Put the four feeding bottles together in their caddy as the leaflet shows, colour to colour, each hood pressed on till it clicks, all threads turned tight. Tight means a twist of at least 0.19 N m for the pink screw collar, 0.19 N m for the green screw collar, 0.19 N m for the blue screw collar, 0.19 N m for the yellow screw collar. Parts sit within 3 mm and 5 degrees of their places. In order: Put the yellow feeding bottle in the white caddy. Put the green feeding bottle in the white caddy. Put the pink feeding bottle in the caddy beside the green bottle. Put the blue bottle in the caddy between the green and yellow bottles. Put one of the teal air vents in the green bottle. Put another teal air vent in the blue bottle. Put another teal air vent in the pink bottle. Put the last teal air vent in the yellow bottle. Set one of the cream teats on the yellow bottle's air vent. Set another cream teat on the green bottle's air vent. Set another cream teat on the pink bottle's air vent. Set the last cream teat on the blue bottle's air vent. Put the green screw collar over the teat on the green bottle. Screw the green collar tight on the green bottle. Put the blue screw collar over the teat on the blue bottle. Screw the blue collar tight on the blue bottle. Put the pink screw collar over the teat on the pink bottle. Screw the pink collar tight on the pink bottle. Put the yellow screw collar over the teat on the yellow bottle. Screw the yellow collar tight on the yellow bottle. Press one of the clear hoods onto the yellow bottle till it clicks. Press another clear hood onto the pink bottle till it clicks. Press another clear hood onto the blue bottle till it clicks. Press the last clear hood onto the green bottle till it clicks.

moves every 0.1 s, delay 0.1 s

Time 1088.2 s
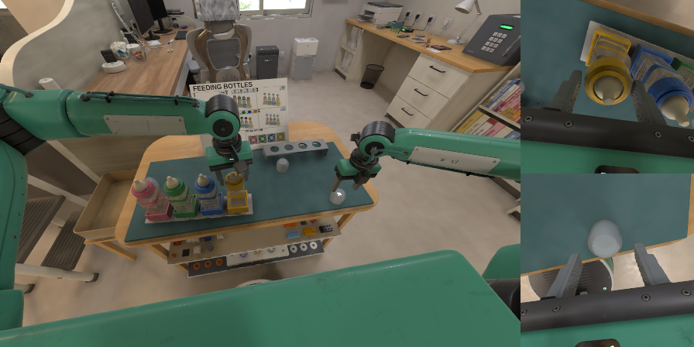C550 R575625341500600500599500510067e654554293 L483606336500600500407500464063e393540315

L500499499501439500500e503493500
L500499499500440499500
L499499499500440499500e502493499
L499500499500440500500
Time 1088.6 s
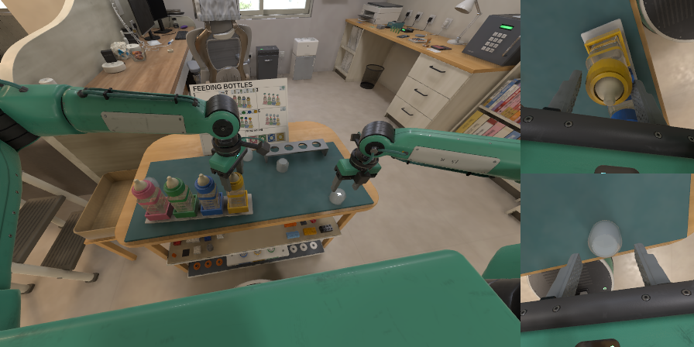C550 R575625341499600500599500510067e654554293 L483606336501600500469500405063e393537315

L499499499500440500500e502491499
L500499498500439500500
L499499498500439500500
L499499499500439500500e503491499
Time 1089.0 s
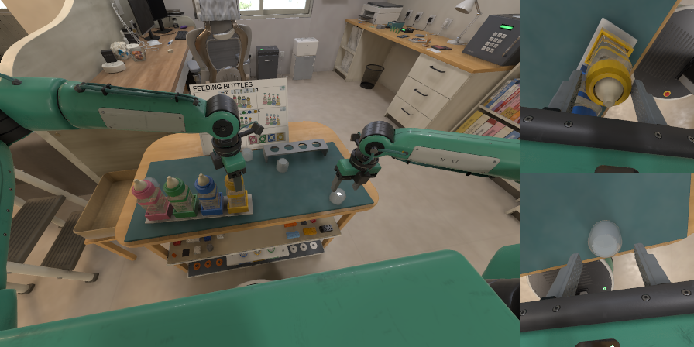C550 R575625341500600500599500510067e654554293 L483606336500600500553500415063e394533314

L499499500500440499500
L500499499500439499500e503488498
L499500498500439500500
L499499499500440500500
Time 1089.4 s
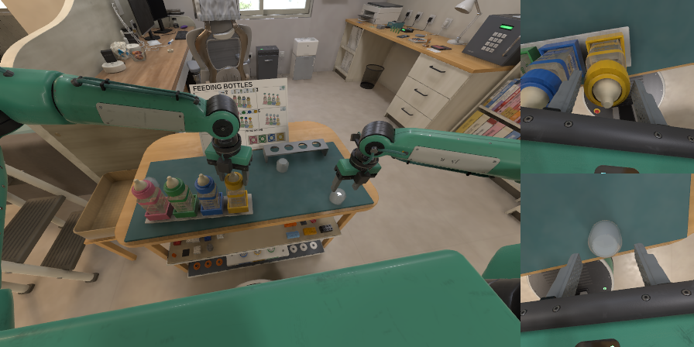C550 R575625341500600500599500510067e654554293 L483606336500600500599500487063e395529314

L499499499500439500500
L499499499500440500500e505488498
L500499499501440500500
L500499499501439500500
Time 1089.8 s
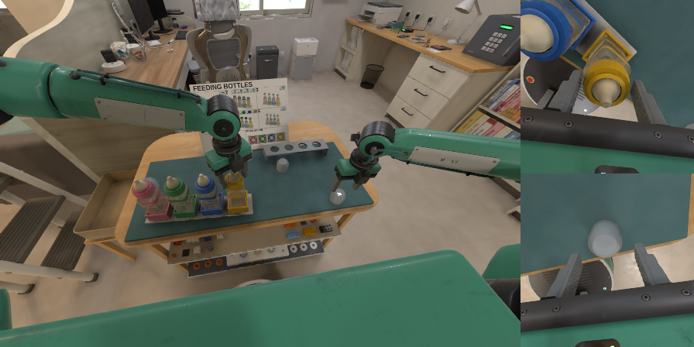C550 R575625341500600500599500510067e654554293 L483606336500600500573500568063e397524313

L499499499500440500489e505488498
L499500499500475499500
L499499499500522500500
L499500499500552500500e496513503
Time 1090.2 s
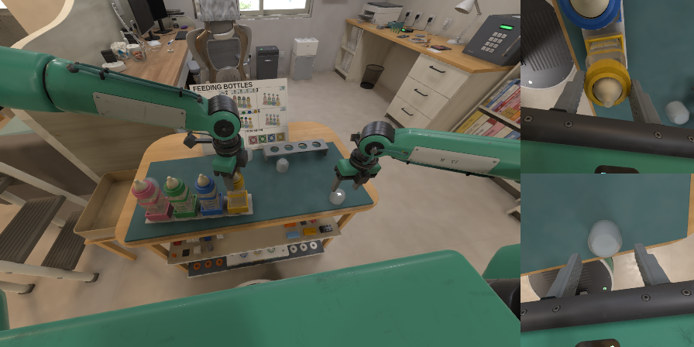C549 R575625341500600500599500510067e653554293 L483607336500600500528500596054e398520312

L499499499500561500500
L500499499500562500500e496513503
L499499499500562500500
L499500499500562500500e497512503
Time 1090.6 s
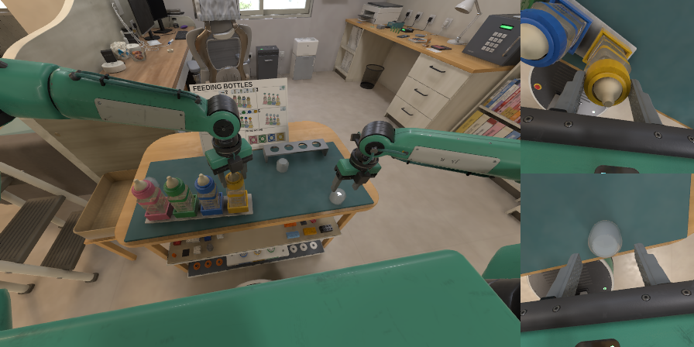C550 R575625341500600500599500510067e654554293 L483606336500600500591500541054e396525313

L499500499500561500500
L499500499500562500500e497511502
L499499499500562500500
L499499499500561501500e498509502
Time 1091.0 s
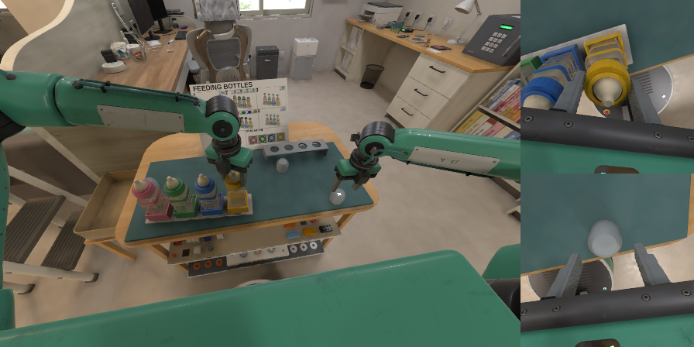C550 R575625341500600500599500510067e654554293 L483607336501600500589499454054e394530314

L499499499501561501500
L499499499501562501500e500508502
L499500499500561501500
L499500500500561501500e500507502
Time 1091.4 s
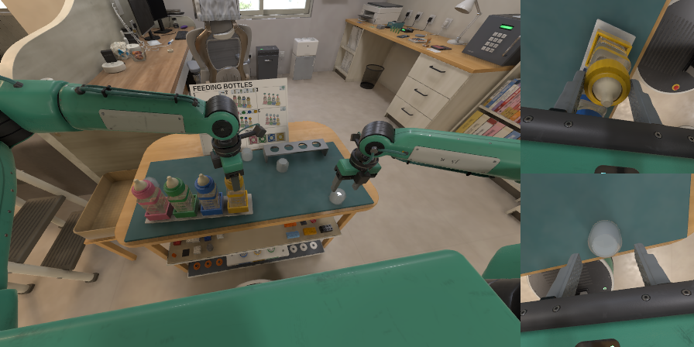C550 R575625341500600500599500510067e654554293 L483606336501600500521500402054e393534314

L499500500501562500500
L499499499501562500500e498507501
L499499499501561500500
L499500499501562500500e500506501
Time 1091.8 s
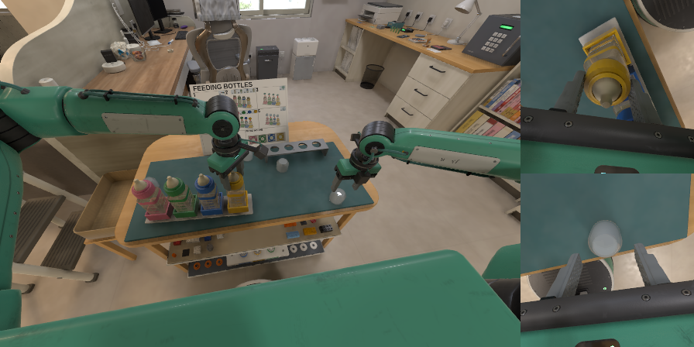C550 R575625341500600500599500510067e654554293 L483607336500600500437500422054e393538315

L499500499500561500500
L499499499500561500500
L499499499500561500500e500506501
L499499499501561500500
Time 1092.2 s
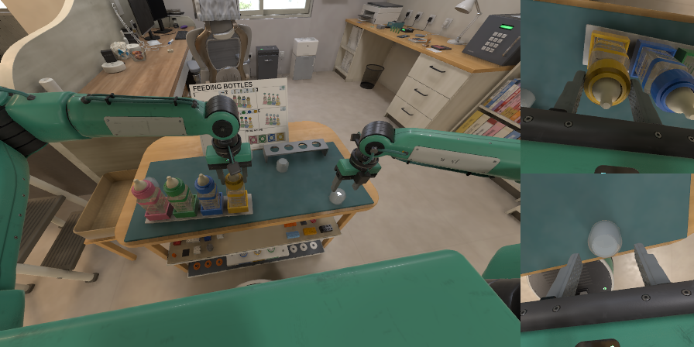C550 R575625341500600500599500510067e654554293 L483607336501600499400501499054e392541315

L499499499501562501500e500503501
L499500499500562501500
L499500500500559501509
L499500500500527500500
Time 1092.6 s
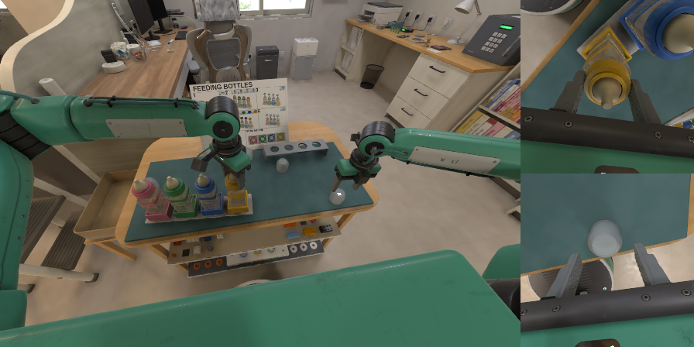C550 R575625341500600500599500510067e654554293 L483607336500600500437500577054e392543316

L499499499500481500500e501496500
L499499498500452500500
L499499499501444500500
L499500499501442500500e502496500
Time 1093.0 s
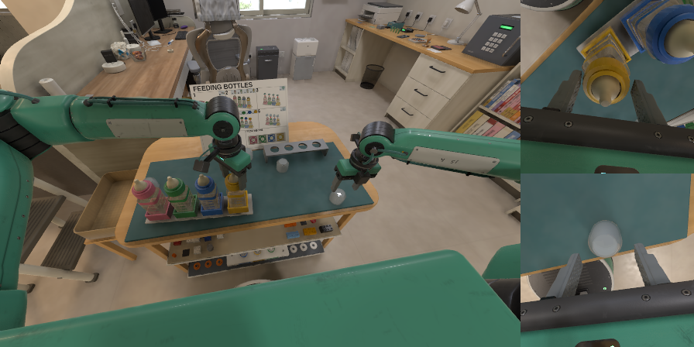C550 R575625341500600500599500510067e654554293 L483607336500600500418500557064e392543316

L500499499500443500500
L500499499500443500500e502493500
L499499499500443500500
L499499499500443500500
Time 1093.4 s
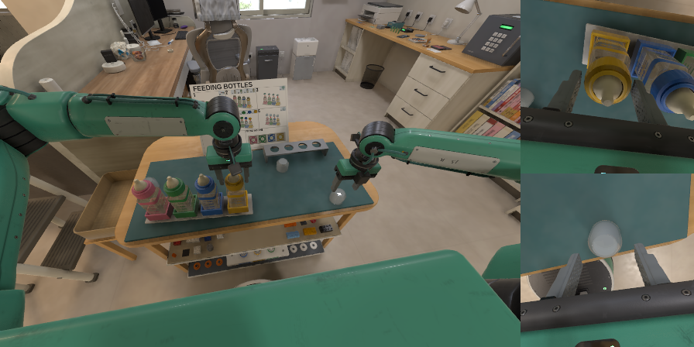C550 R575625341500600500599500510067e654554293 L483607336500600500403500478064e393541315

L499499499500443500500e500493499
L500499499501443500500
L500499499501443500500
L499500499500443500500e500494499
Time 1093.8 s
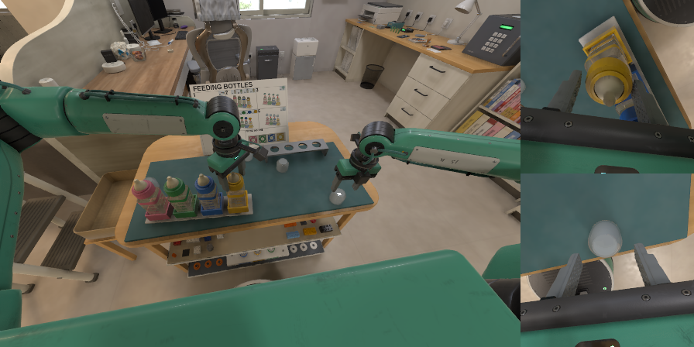C550 R575625341500600500599500510067e654554293 L483607336500600500451500413064e393538315

L499499499500443499500
L500499499500443500500
L499499498500443500500e501492499
L499499499500443500500
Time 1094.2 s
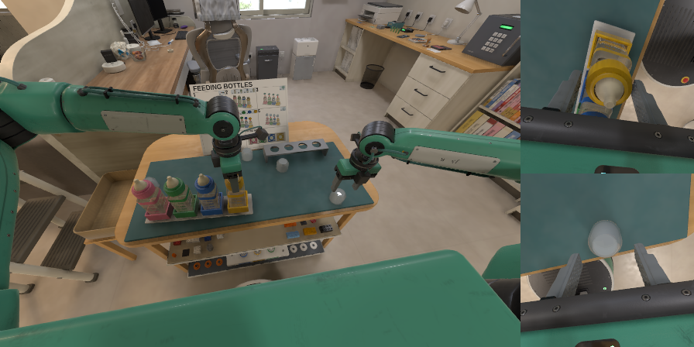C550 R575625341500600500599500510067e654554293 L483607336500600500531500405064e394535315

L500499499500443500500
L500500499500443500500e502491499
L499499499501443500500
L499499499501443499500
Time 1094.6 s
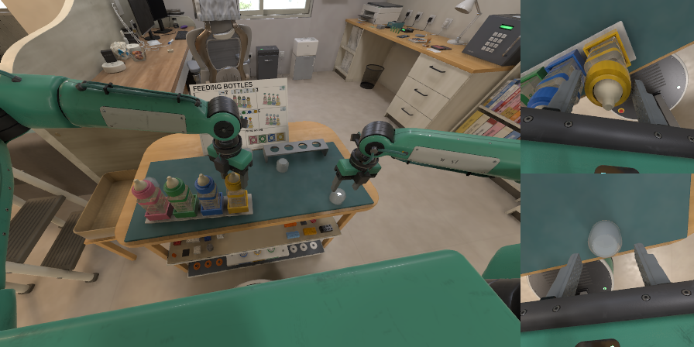C550 R575625341500600500599500510067e654554293 L483607336500600500591500458064e395531314

L499499498500443499500e503493499
L499499499500443499500
L500499499500443500500e505489499
L499500499500443500500
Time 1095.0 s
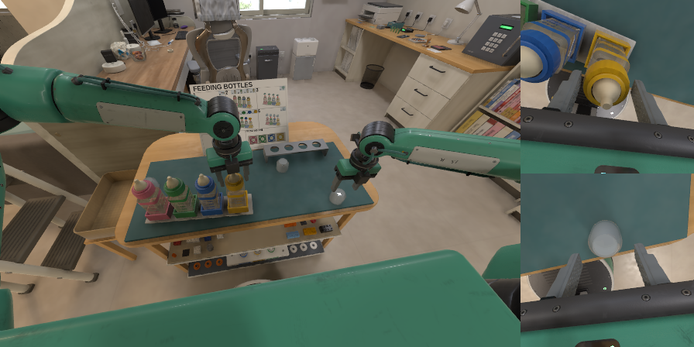C550 R575625341500600500599500510067e654554293 L483607336500600500592500539064e396527314

L499499499500444500500e504489498
L499499499500460500500
L499499499500482500500
hold
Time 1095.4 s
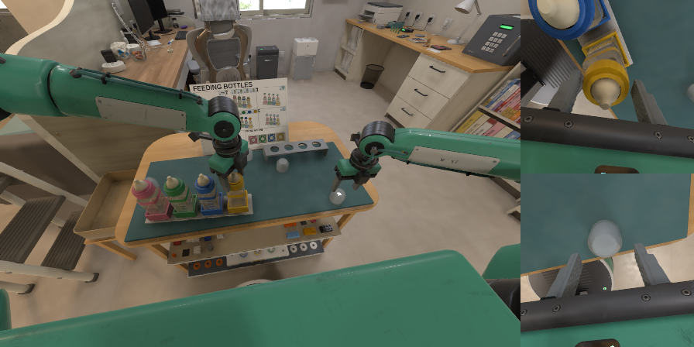C550 R575625341500600500599500510067e654554293 L483607336500600500548500588064e397523313

hold
L500499498501500500488
L500499497501504500500
L500499497500523500500
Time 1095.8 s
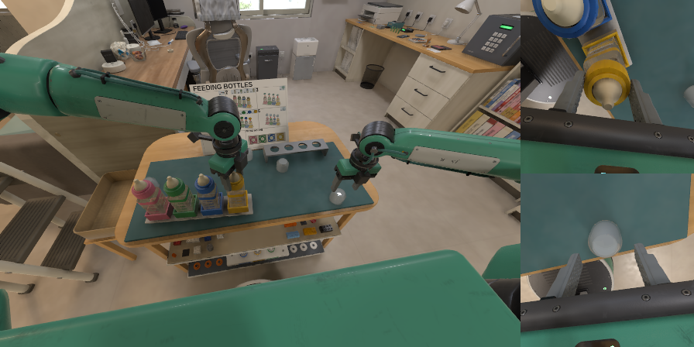C550 R575625341500600500599500510067e654554293 L483607336500600500547500588055e397523313

L500500498500544500500e496509502
L499500498499555500500
L499500498499557500500
L499500499499556500500e496511502
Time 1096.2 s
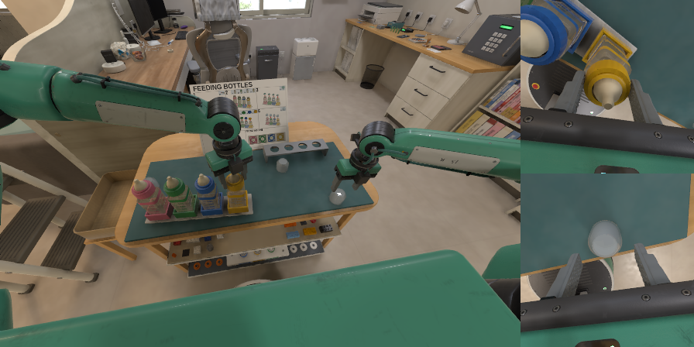C550 R575625341500600500599500510067e654554293 L483607336500600501590500543055e396526313

L499500499500556500500
L499499499500557500500
L499499499500558500500e499510502
L499500499500558500500
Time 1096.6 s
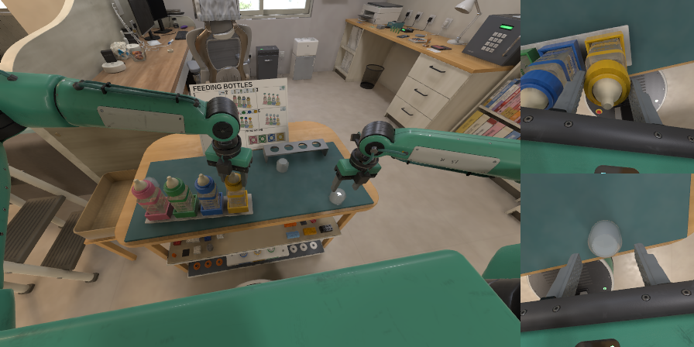C550 R575625341500600500599500510067e654554293 L483607336501600500593499464055e394530314

L500499499501556501500
L499499499501557501500e499508502
L499500499500557500500
L499500499500557500500e498506501
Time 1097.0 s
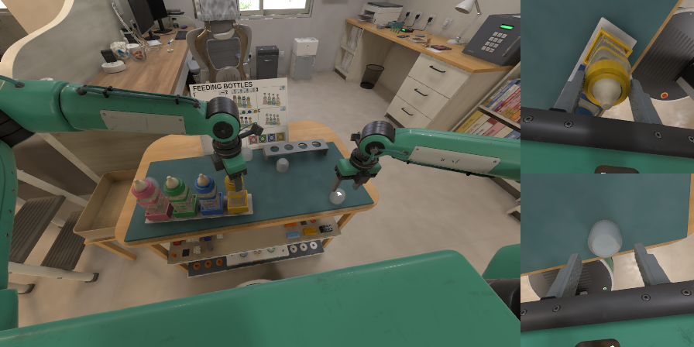C550 R575625341499600500599500510067e654554293 L483607335500600500537500407055e394534315

L499499499500557500500
L500499499500557500500
L499500499500556500500e499507501
L499500499500557500500
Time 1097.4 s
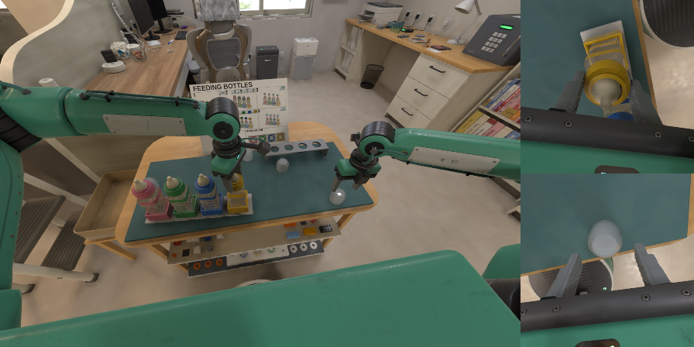C550 R575625341500600500599500510067e654554293 L483607335500600499457500410055e393538315

L499499499501557500500
L499499499500557500500e500506501
L499499499500557500500
L500499499500557500500
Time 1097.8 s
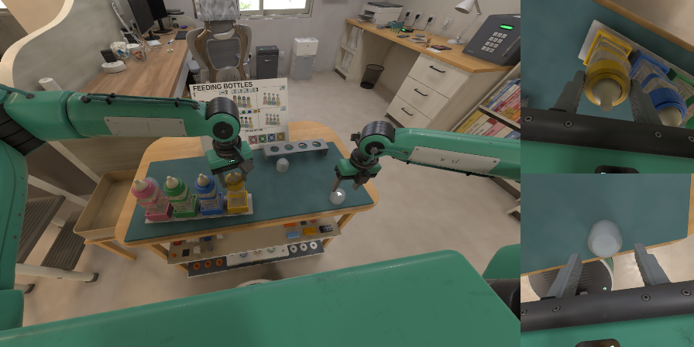C550 R575625341500600500599500510067e654554293 L483607336500600500405500470055e393540315

L500499499500557500500e499505501
L499500499500557500500
L499499499500557500500
L499499499500556500500e498505500
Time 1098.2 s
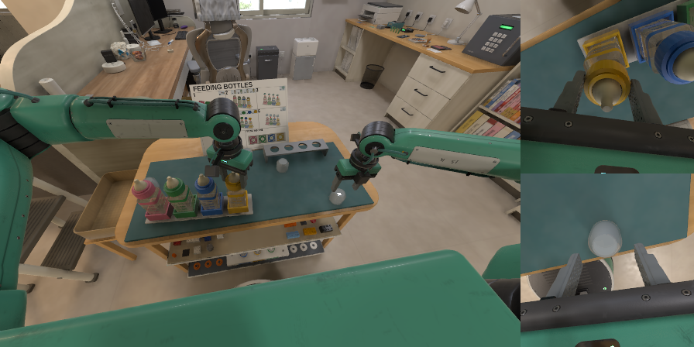C550 R575625341500600500599500510067e654554293 L483608336500600500413500550055e393542316

L499499499500553500500
L499500499500533500500
L499500499500513500500
L499499499
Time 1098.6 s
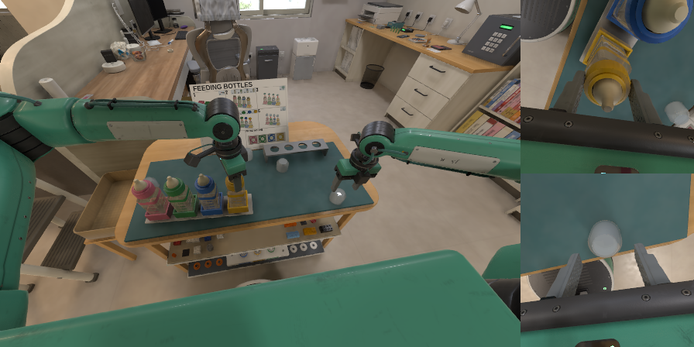C550 R575625341500600500599500510067e654554293 L483608336500600500457500590055e392544316

hold
L500499499500496500510
L500499499500476500508e501495500
L499499499500454500500
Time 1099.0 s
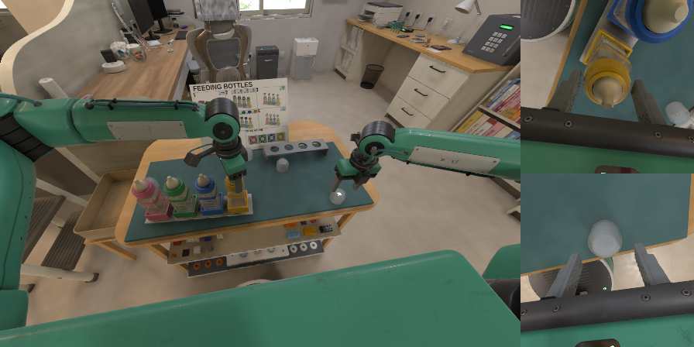C550 R575625341500600500599500510067e654554293 L483608336500600500452500588064e392544316

L499499499500442500500
L499499499500439500500e501496500
L499499499500439500500
L500499499501440500500e502494500
